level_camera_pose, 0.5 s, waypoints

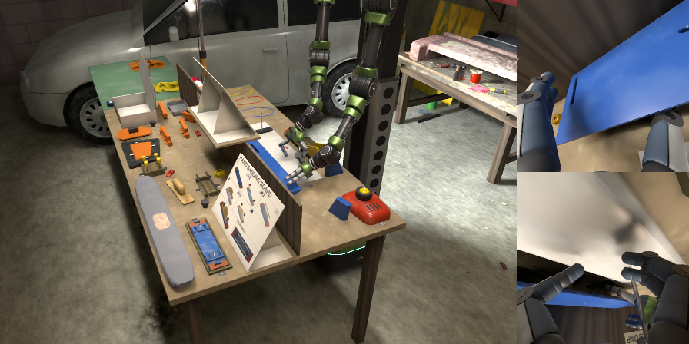R 153 1130 1870, -16 90 -41, 93 0 -36, 48, tips 0 -33 130, 12 32 131, -12 32 131. L 102 1112 1633, -84 29 -46, -20 62 76, 126, tips 0 76 145, 12 -74 146, -12 -74 147. Base. Camera 1154, -1 54 84, 100 1 0
R538783718484590459593500464048t500500500i500500500m500500500 L525778658416529454480562576126t500500500i500500500m500500500 B500500500

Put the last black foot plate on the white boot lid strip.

R538783717484590459593500464048t500500499 L530779648417531453481563575126t500502499i500501500m500500499 B500499500
